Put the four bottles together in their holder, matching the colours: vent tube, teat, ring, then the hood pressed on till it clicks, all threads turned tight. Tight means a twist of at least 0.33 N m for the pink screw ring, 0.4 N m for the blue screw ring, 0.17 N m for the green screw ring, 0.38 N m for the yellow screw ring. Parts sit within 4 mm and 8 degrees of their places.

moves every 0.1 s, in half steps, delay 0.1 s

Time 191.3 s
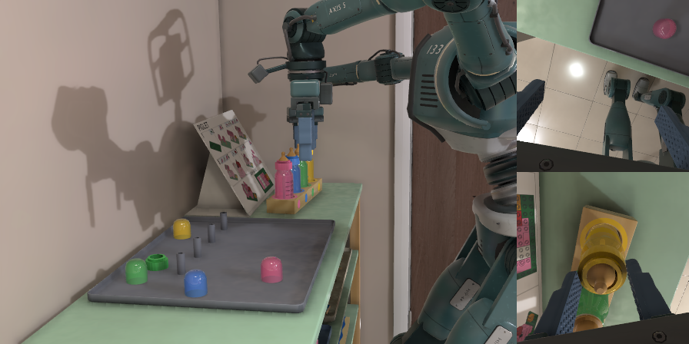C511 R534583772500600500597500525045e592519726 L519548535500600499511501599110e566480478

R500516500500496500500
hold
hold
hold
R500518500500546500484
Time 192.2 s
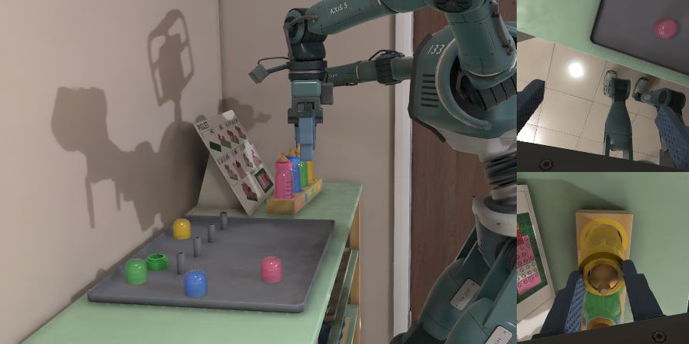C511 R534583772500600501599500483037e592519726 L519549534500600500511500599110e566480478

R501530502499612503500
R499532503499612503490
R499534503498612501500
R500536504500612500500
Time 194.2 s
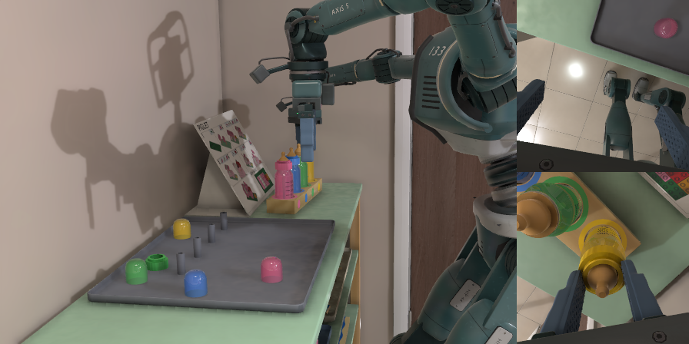C511 R534584772500600501441499581037e591519726 L519549534499600500511500599110e566480478

R496552501502522499500
R496552501503518501500
R497510508497498499500
hold
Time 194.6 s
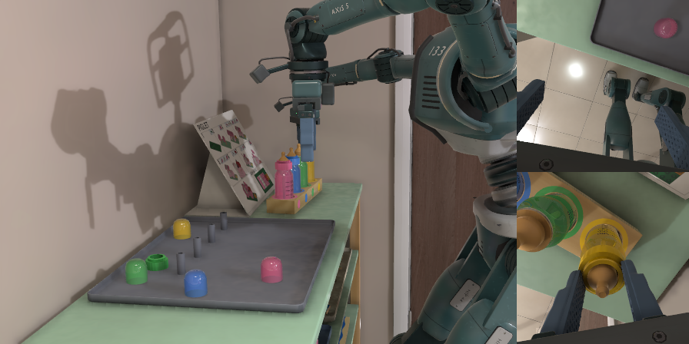C511 R534584771501600502455498589037e592518726 L519549534499600500511500599110e566480478

R498512505500498500500
hold
hold
R499524503500504500500
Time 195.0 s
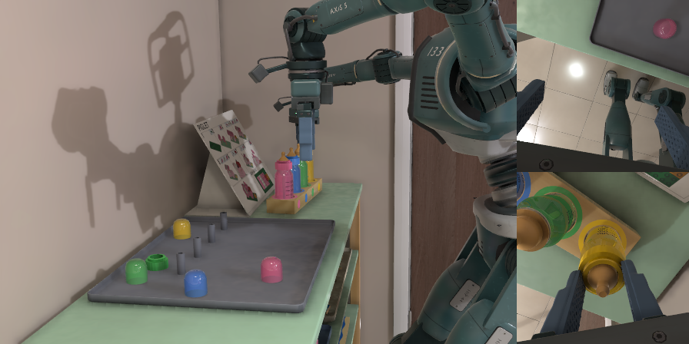C511 R533584772501600501452499588037e591518726 L519548534500600500511500599110e567480478

R500534500500508500500
R500536500502512499500
R499536503499514498500
R500538504499512498500
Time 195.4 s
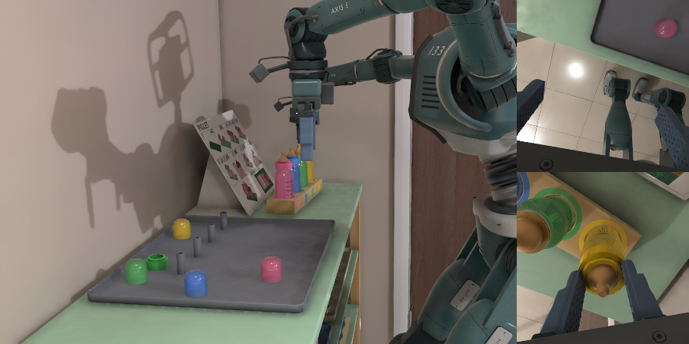C511 R533584772501600502456499590037e591519726 L519548534499600500511500599110e566480478

hold
hold
hold
R502520506498500501500
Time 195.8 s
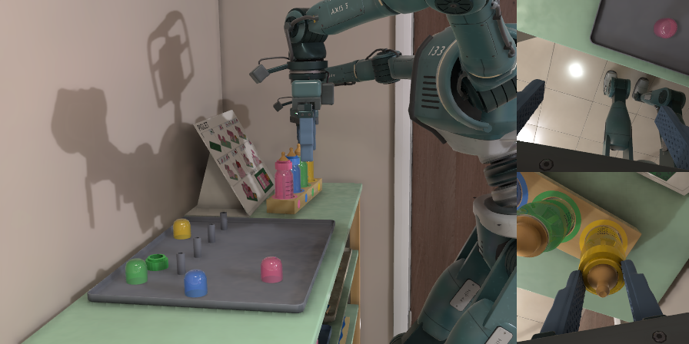C511 R533584772501600501460500592037e590519725 L519549534499600500511500599110e566480478

R505506509499500503513
R505498507
R503490503500502500505
R500472500
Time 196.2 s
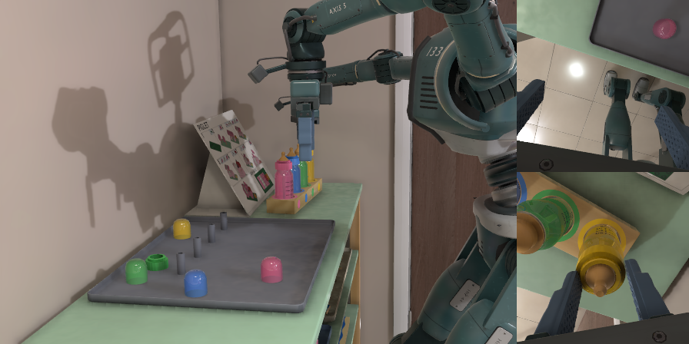C511 R534584773500600500459500591048e592518726 L519548535500600499511501599110e567480478

R497456499500498500500
R493452492500480500500 L500502500
R486456482500458500500
R477468468500432500500
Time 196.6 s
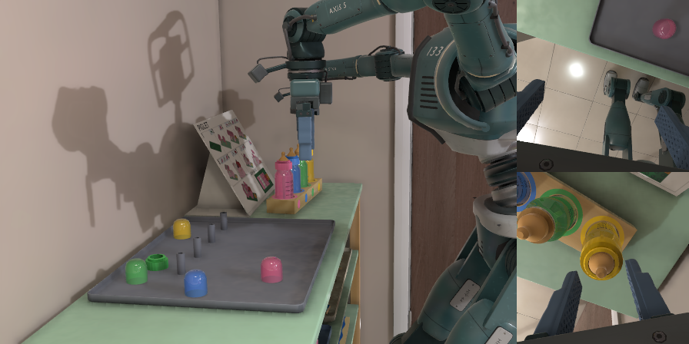C511 R533575772500600500454500589044e592516726 L519548535500600499511501599110e567480478

R469482458500412500500
R465492453500400500500
R465498453502398499500
R464502452500398500500
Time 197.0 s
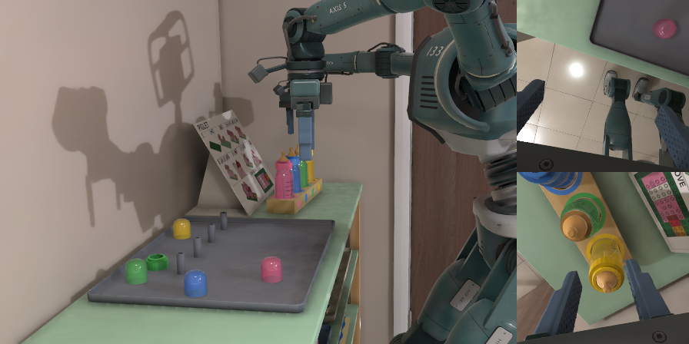C511 R527570764500600500411500546044e592515726 L519548535500600499511501599110e566480478

R464502452500398500500e490494495
R465500453500396500500e487494494
R465500453500396500500e483496494
R465502453500398500500e478496493
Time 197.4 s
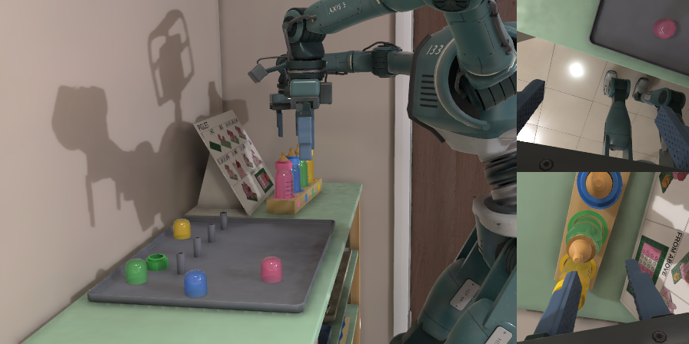C511 R520570753500600500405500470044e589514725 L519548535500600499511501599110e566480478

R463500454500398500500
R465500453500396500500
R464500452500396500500
R465500453500396500500
